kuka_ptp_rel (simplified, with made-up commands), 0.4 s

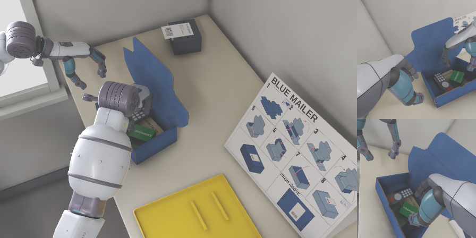R joints 39 13 -29 102 25 -82 4, 691 1 116, 1 1 -100, 85 53 1, 60, tips 21 17 153, 30 98 155, 5 98 155. L joints 24 37 -17 119 30 -66 35, 650 201 155, 19 -26 -95, -98 3 -20, 51, tips 22 -22 154, 30 -93 155, 6 -93 155. Torso joints 553. Base. Camera 290 -752 1141, 38 51 -77, 80 -60 0

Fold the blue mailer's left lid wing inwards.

R: PTP_REL {A1 -0.65, A2 -0.03, A3 0.19, A4 0.88, A5 -0.83, A6 0.10, A7 1.00}
R: GRIP(57.6)
R: SET_thumb({thumb_x 0.1, thumb_y 2.4, thumb_z 0.0})
R: SET_index({index_x 0.1, index_y -1.6, index_z 0.0})
R: SET_middle({middle_x 0.0, middle_y -2.1, middle_z 0.0})
L: PTP_REL {A1 -0.21, A2 0.36, A3 0.63, A4 -0.56, A5 1.15, A6 0.97, A7 -0.38}
L: GRIP(51.1)
